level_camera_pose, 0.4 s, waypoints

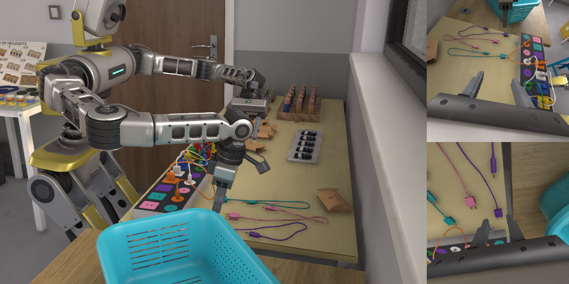R 13 494 916, -20 98 3, -19 0 -98, 37. L 94 421 1225, -19 68 -71, -96 0 26, 60. Base. Camera 1320, 0 34 94, 100 0 0
R503624479480598503481500402037 L524605556481568429404500526060 B500500500

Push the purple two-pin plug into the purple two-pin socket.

R498639480451587509481500402037
